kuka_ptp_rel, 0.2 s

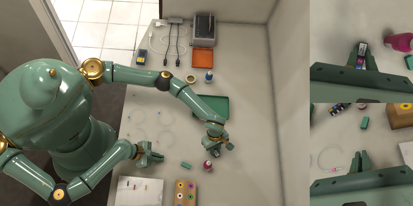R joints 100 -6 -96 85 -159 65 48, 569 213 17, 55 53 -65, 69 -73 -1, 6. L joints 99 44 -75 52 -123 90 140, 723 412 15, 29 -11 -95, -34 -94 0, 21. Torso joints 158. Camera 804 -14 1254, -33 30 -90, 71 71 -3

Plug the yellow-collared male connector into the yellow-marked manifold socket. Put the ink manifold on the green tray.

R: GRIP(0.2)
L: PTP_REL {A1 -0.04, A2 0.20, A3 0.01, A4 0.49, A5 -0.05, A6 0.03, A7 0.28}
L: GRIP(0.3)
